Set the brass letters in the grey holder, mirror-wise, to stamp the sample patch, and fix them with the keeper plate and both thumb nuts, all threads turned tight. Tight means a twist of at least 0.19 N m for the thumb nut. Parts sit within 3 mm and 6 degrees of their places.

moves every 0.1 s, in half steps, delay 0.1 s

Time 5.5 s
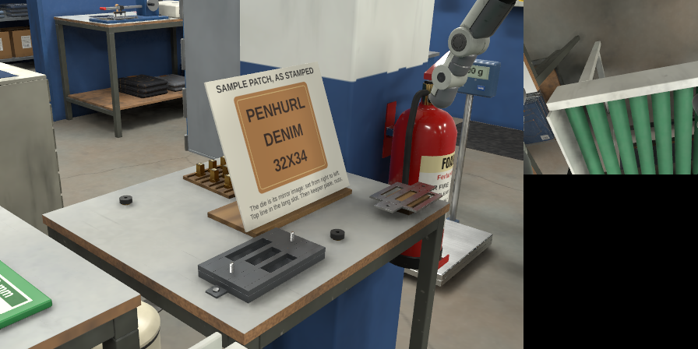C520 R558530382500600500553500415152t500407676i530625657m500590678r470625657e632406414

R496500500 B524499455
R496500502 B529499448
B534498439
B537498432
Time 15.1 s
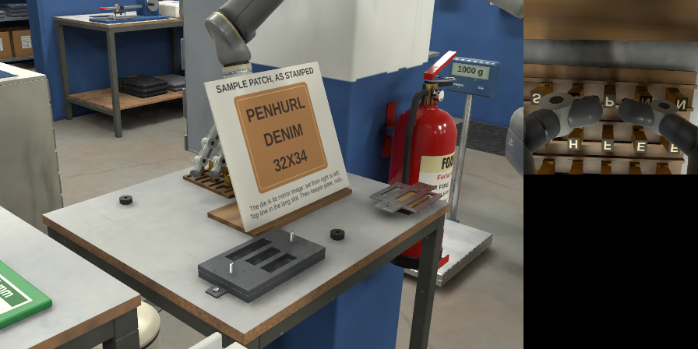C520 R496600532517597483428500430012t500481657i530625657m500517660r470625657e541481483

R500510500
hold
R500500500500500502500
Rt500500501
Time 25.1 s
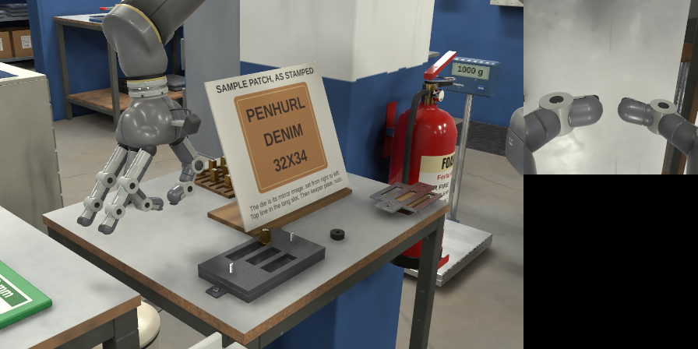C520 R459593467510599492430502428012t500481658i530625657m500516661r470625657e530471445

R462508601504502506500e484546543
R472508605504500506500e490544542
R486506603504500506500e496536546
R500502606504502506500e506524548
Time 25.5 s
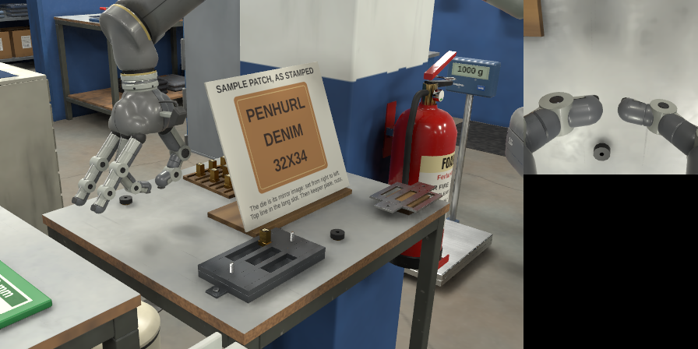C520 R452595490507600495430501429012t500481658i530625657m500516661r470625657e527481455

R520496603504502506500e514506548
R537492597504500506500e522488543
R551488590504500506500e529474537
R561488584504502506500
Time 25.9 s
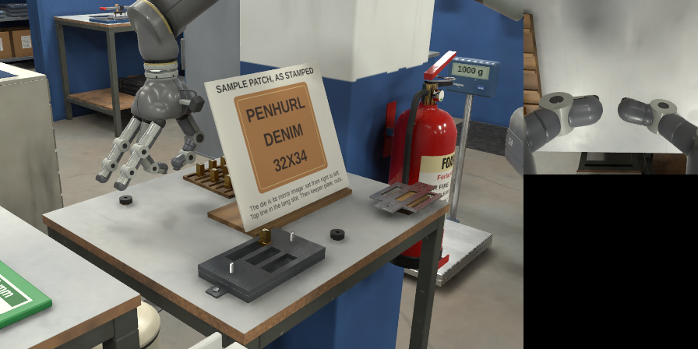C520 R460593512503600497429500429012t500481658i530625657m500516661r470625657e531480465

R563490574504502504500
R560494562
R552510546502500502500
R539526533502502502500
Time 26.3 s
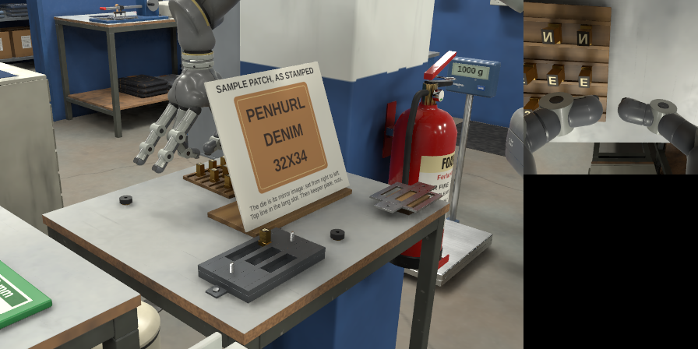C520 R473593526500600499429500430012t500481658i530625657m500516661r470625657e538474471

R521532515
R506530504
R502518500
hold
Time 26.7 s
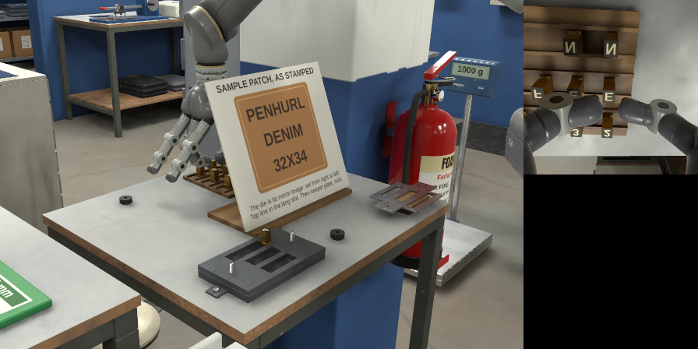C520 R476599528500600500428500430012t500481658i530625657m500516661r470625657e538476473

hold
hold
R498506498
R500512498
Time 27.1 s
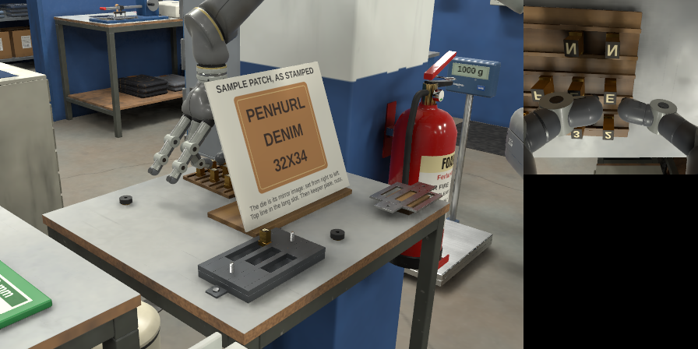C520 R476599528500600500428500431012t500481658i530625657m500516661r470625657e538477473

R500512500
R500508500
R500504500
hold
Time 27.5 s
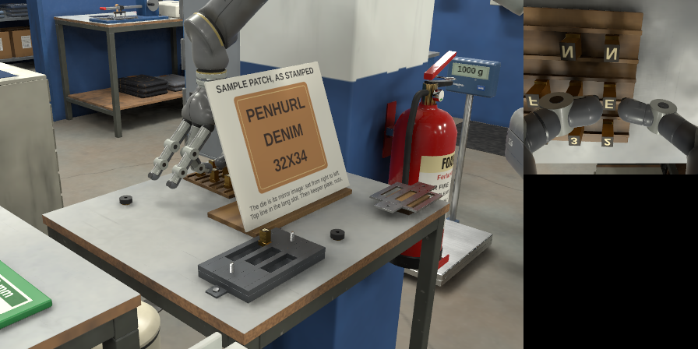C520 R476601528500600500428500431012t500481658i530625657m500516661r470625657e537478474

hold
Rt500505500m500494500
hold
Rt500505500m500494500
Rt500504500m500494500
Rt500500499i500499501m500497498r500499501
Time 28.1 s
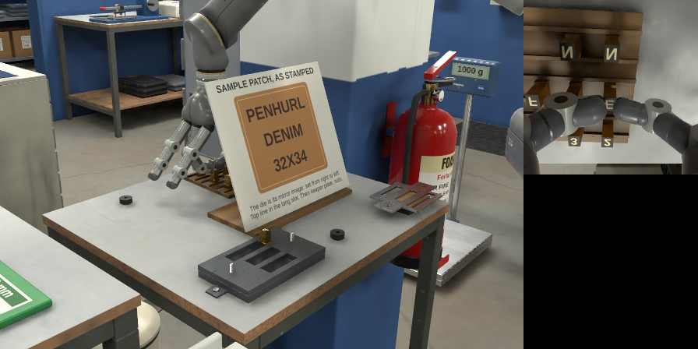C520 R476601528500600500428500431004t500484659i530625657m500512661r470625657e537478474

Rt500500498i500495504r500495504
Ri500494505r500494505
Ri500494505r500494505
Ri500495504r500495504
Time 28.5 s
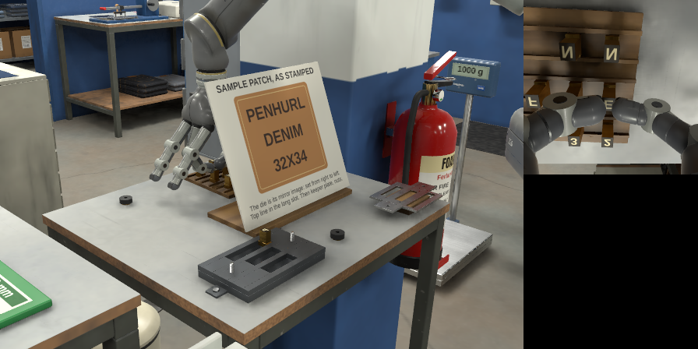C520 R476601528500600500428500431005t500483658i530620661m500511660r470620661e537478474

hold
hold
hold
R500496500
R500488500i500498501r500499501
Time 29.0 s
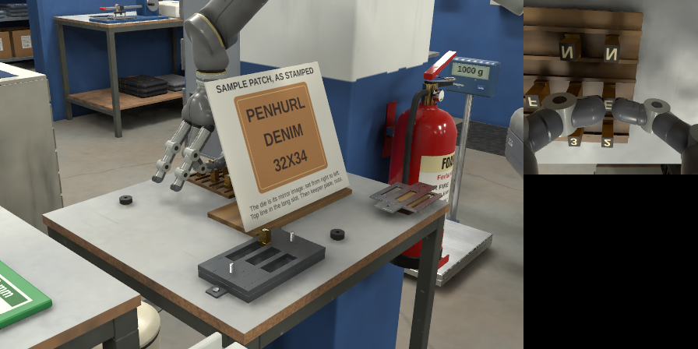C520 R476601528500600500428500431005t500483658i530616664m500511660r470616664e538478474

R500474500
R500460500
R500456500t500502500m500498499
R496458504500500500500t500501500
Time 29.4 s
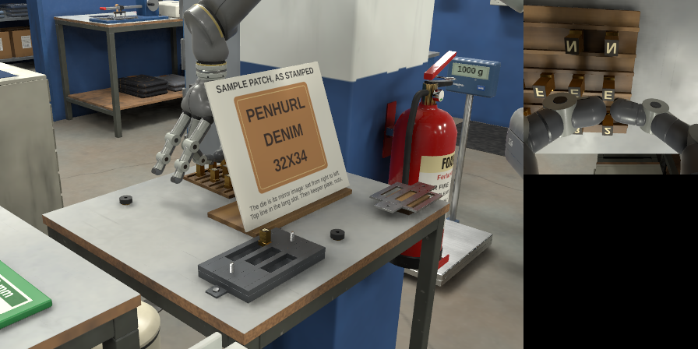C520 R476595528500600500428500431002t500484657i530614665m500509659r470615665e539473472

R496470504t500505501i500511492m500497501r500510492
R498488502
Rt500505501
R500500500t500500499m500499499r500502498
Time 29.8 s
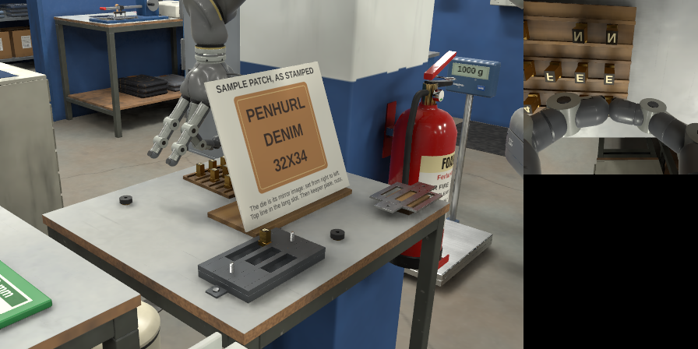C520 R475590529500600500428500431000t500487659i530624658m500508661r470623658e540472472

Rt500499499m500500499
Rt500496499m500504499r500502498
Rt500495500m500508500
Rt500495500m500508500
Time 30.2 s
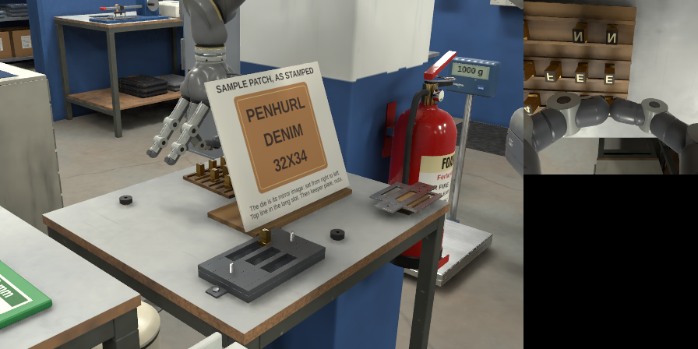C520 R475589529500600500428500431004t500485658i530624658m500512660r470622659e540472472

hold
hold
hold
hold
R500506500
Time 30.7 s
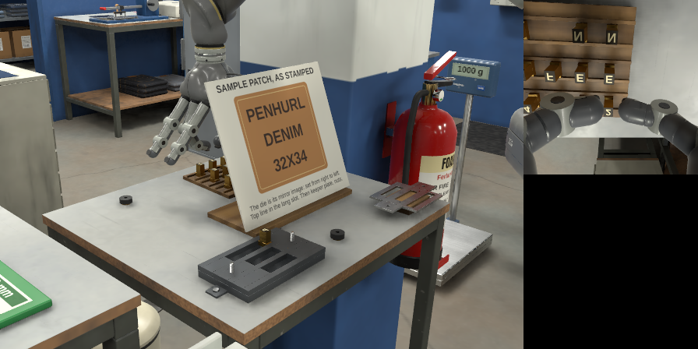C520 R475589529500600500428500431012t500482658i530624658m500517660r470623659e540472472

R502514498
R502524498
R504534496
R504534498
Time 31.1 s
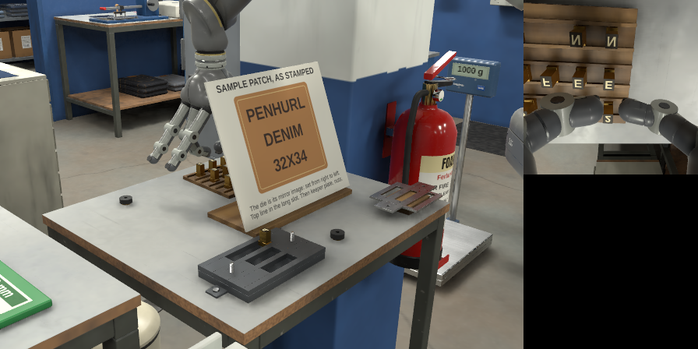C520 R476595529500600500428500430012t500481658i530624658m500517660r470623659e539474473

R502528498
R500516500
hold
hold
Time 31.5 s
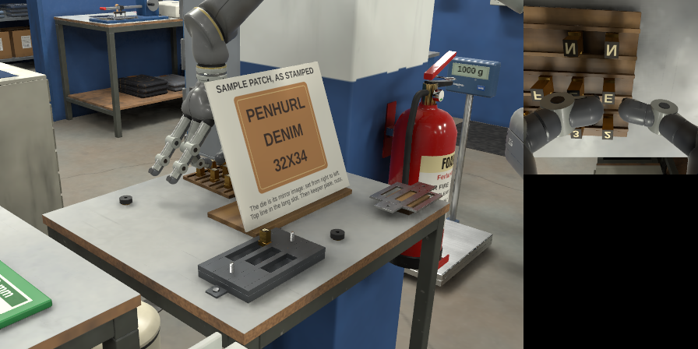C520 R476599528500600500428500431012t500481658i530624658m500517660r470623659e538476474

R502506500
R502512502
R500514502
R500510500
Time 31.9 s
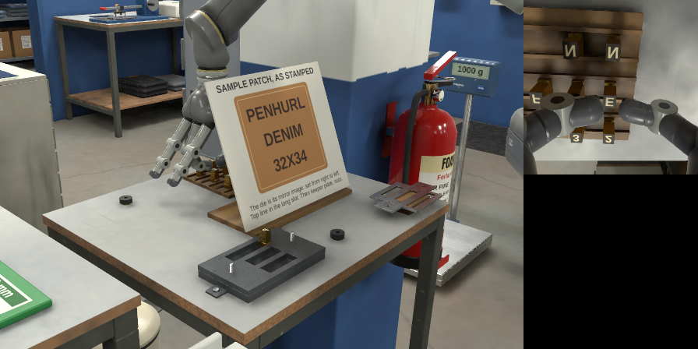C520 R476601529500600500428500431012t500481658i530624658m500517660r470623659e538477474

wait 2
Rt500499500
hold
Rt500505500m500496500r500502498
Rm500495500
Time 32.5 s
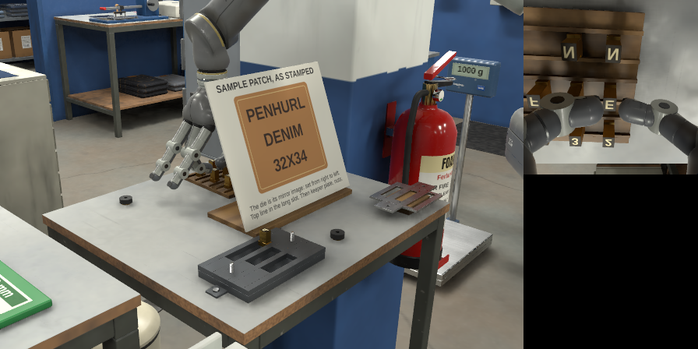C520 R476601528500600500428500431012t500481658i530624658m500517660r470623659e538477474

Rm500495500
Rt500504500m500495500
Rt500499500m500498499
Rt500500499i500498501m500498498r500500499
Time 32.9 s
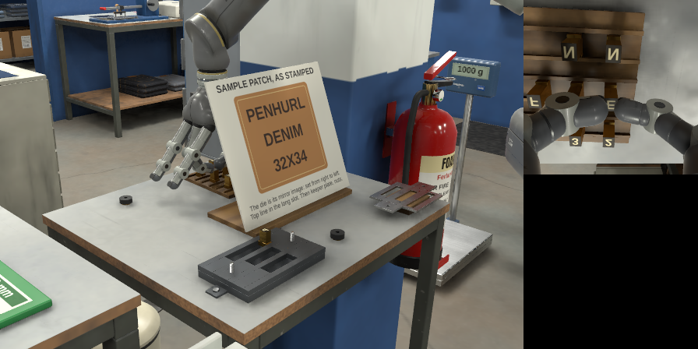C520 R476601529500600500428500431004t500485659i530624658m500513661r470622660e538477474

Ri500497502r500499501
Rt500502499i500497502m500497499r500499501
hold
hold
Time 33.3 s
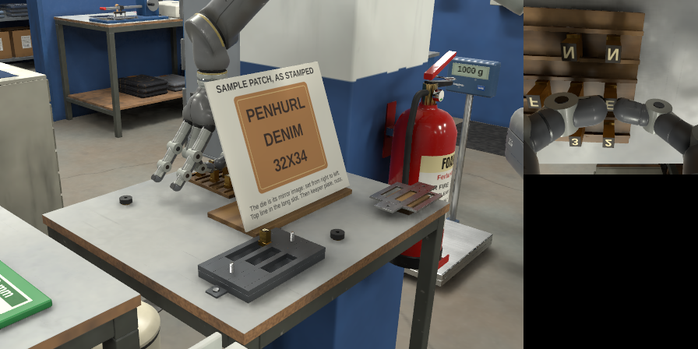C520 R476601528500600500428500431005t500485658i530615665m500512660r470619662e538477474

hold
Ri500504496r500499500
R500498500
R500492500
R500482500r500496503
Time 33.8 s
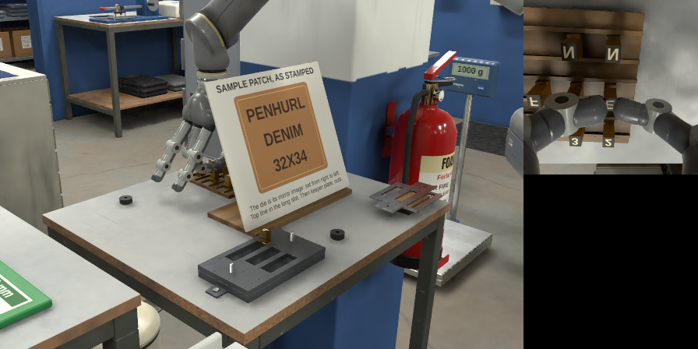C520 R476601528500600500428500431004t500485658i530613666m500512661r470618662e538477474

R500468500
R500458500
R498454502
R496460502
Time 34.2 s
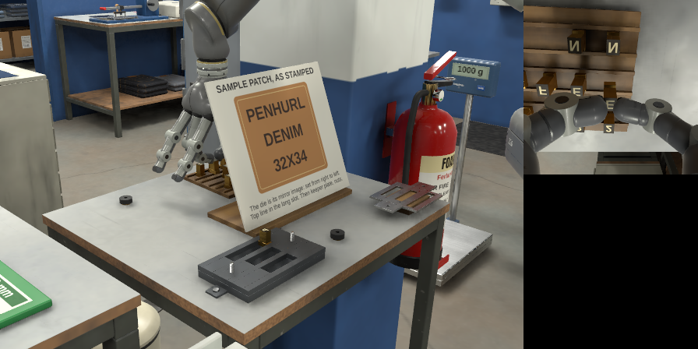C520 R476593529500600500428500430004t500485658i530613667m500512661r470614665e540473473

R498478502
R500492500
hold
R500500500
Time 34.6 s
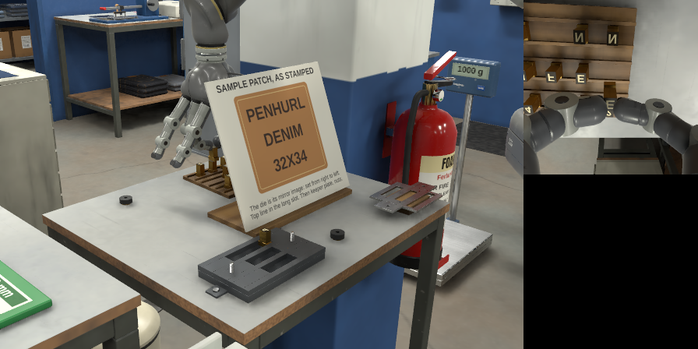C520 R476589529500600500428500430004t500485658i530613667m500512661r470614665e541471472

R498498500
R488488496
R472478491
R453484476502498502500
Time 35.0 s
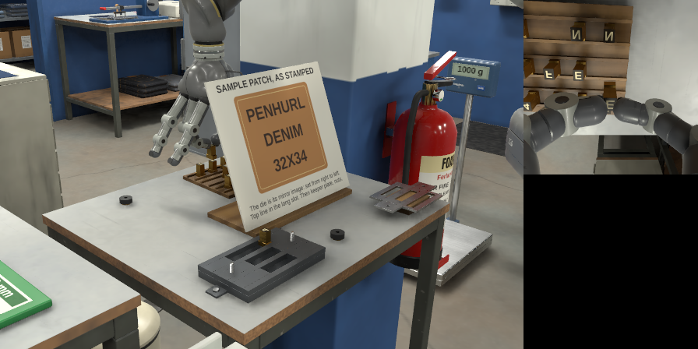C520 R472587528500600500428500430004t500485658i530613667m500512661r470614665e540472472

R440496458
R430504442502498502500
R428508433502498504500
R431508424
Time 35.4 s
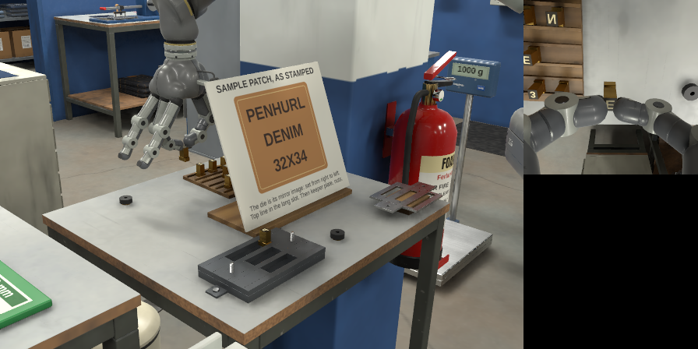C520 R457587516498600501429500429004t500485658i530613667m500512661r470614665e534477466

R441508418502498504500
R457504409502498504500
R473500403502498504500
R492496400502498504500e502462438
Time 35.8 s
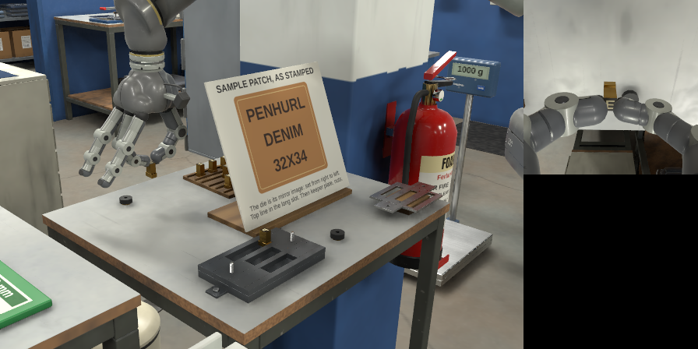C520 R447588497496600503430499429004t500485658i530613667m500512661r470614665e530476455

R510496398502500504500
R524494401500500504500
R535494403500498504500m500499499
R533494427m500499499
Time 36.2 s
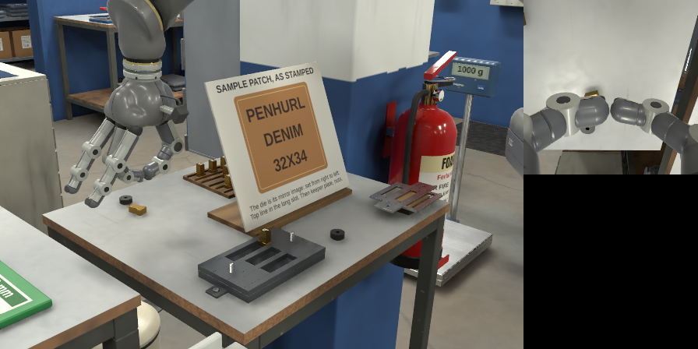C520 R451587474493600504430498428000t500486658i530613667m500510659r470614665e534464442

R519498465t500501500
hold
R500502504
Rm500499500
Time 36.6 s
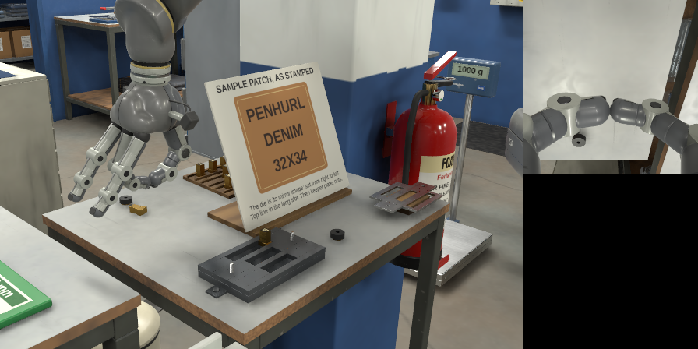C520 R454587470492600504431498428000t500487658i530613667m500509659r470614665e535461440

Ri500503498
Rt500499500m500501500r500502499
Rt500496500i500505496m500505501r500506495
Rt500494500i500505496m500508501r500509493
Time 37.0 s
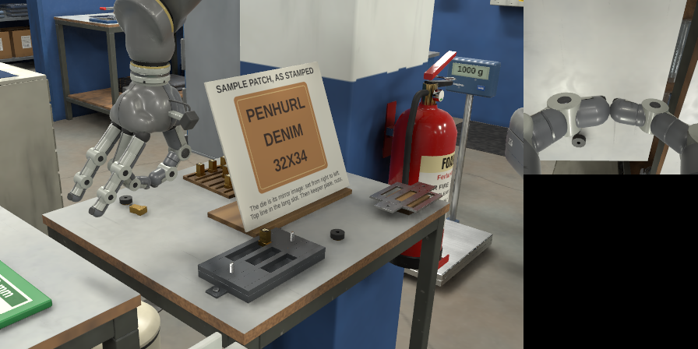C520 R454587470493600504431498428001t500486658i530615665m500511659r470616664e535462440

Rt500494500i500505496m500507501r500508493
Ri500505496m500505500
Ri500505496
Ri500505495
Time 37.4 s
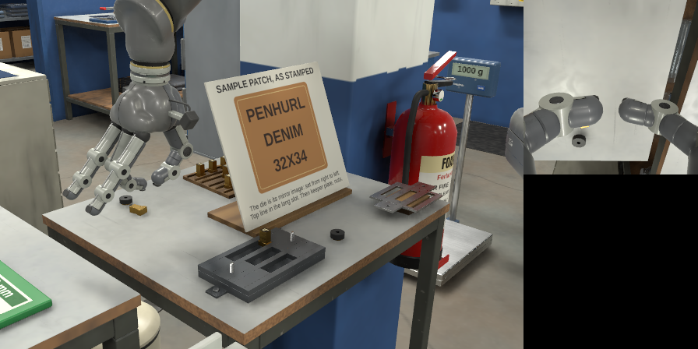C520 R454587470493600504431498428014t500480657i530621660m500518660r470620661e535462440

Rr500503497
R496498508500498500500i500505496r500503497
R491494522500494498500r500503497
R481508541498488496500i500504496r500503497
R472532557498480496500i500501499r500503497
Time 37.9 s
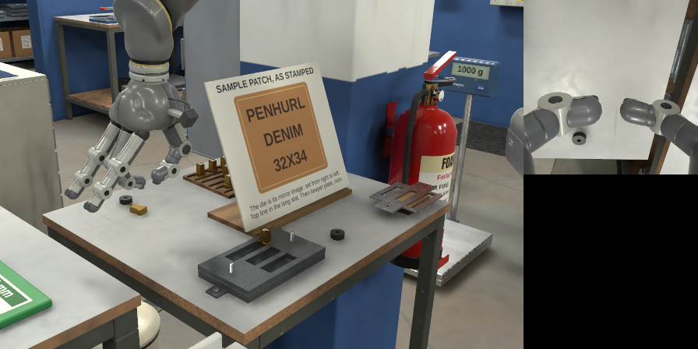C520 R452586473494600504433498426015t500480657i530624657m500518660r470618662e534465444

R466546565498478494500r500503497
R464542569498478494500r500503497
R468536563498480494500r500504496
R476534553498482496500
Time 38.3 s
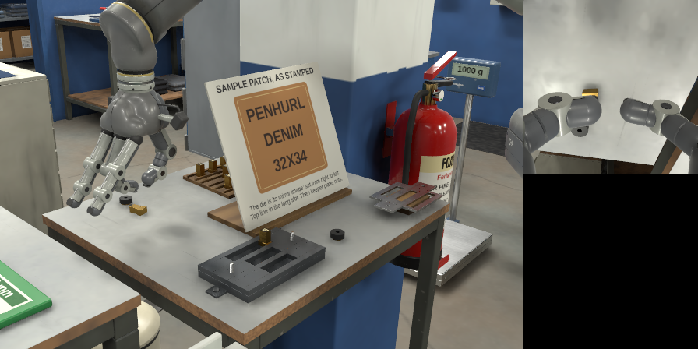C520 R445595488498600501447500416015t500480658i530625657m500518660r470616665e526482455

R483532533500488498500r500506495
R493530514500494500500
R498522502
Rr500505496
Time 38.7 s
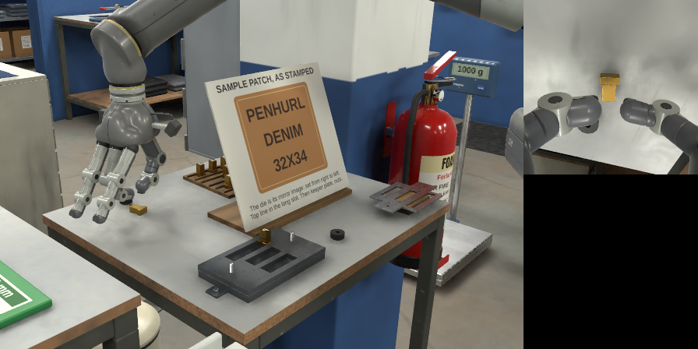C520 R442602494501600500454500411015t500480658i530625657m500518660r470618663e524491459

Rr500505496
Rr500505496
Rr500504496
R500506500
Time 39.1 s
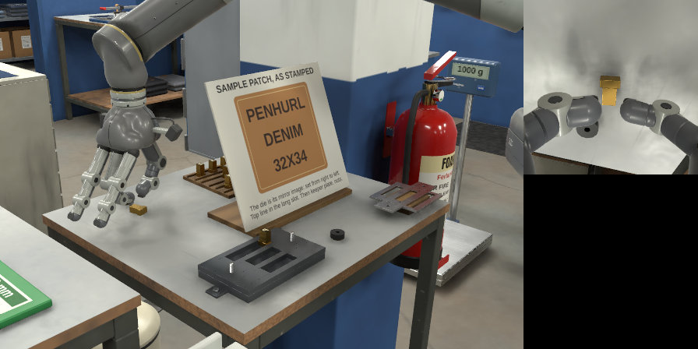C520 R442603494500600500453500412015t500480658i530625657m500518660r470622659e524491459

R498514500500502500500
R498518500
R498516502
R500512500
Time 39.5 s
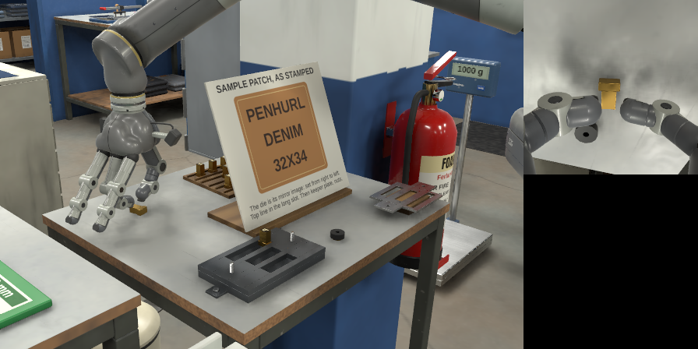C520 R442606494500600500453500412015t500480658i530625657m500518660r470624657e523494459

R502508500
R502504500
hold
R500500500
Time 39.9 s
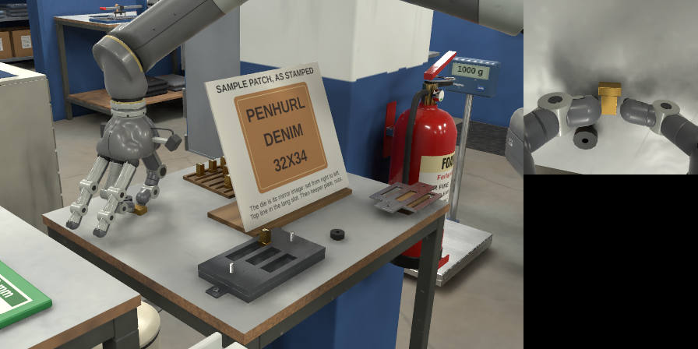C520 R442607494500600500453500412015t500480658i530625657m500518660r470624657e523494459

hold
Rt500501500m500499500
Rt500505500m500495500
hold
Rm500495500
Rt500504500m500495500
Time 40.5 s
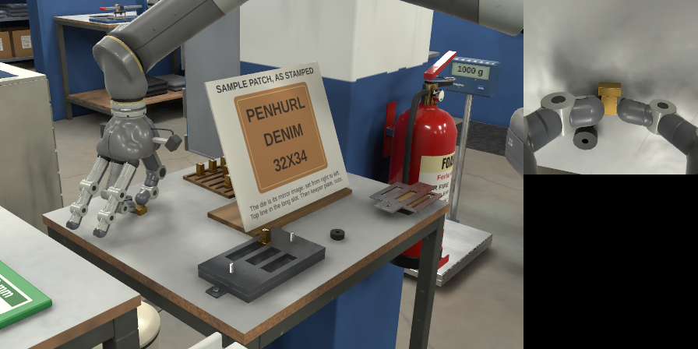C520 R442607494500600500453500412007t500484658i530625657m500514660r470624657e523494459

Rt500499499i500499501m500499499
Rt500500499i500495504m500497498r500495504
Rt500502499i500494506m500496498r500493506
Ri500493506r500493505
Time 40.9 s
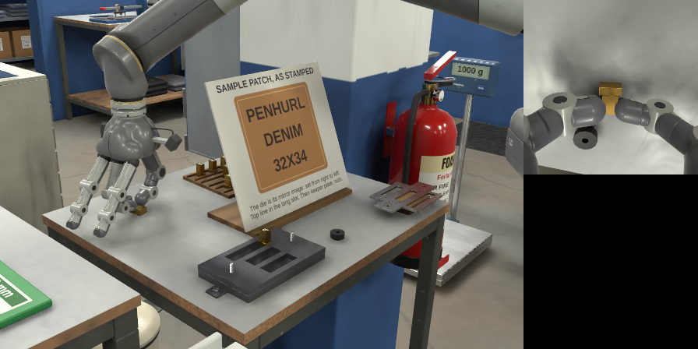C520 R442607494500600500453500412007t500483658i530622659m500513660r470622659e523494459

Ri500492506r500494505
Ri500495504r500494504
Rt500502499i500497502r500495504
Ri500497502r500496503
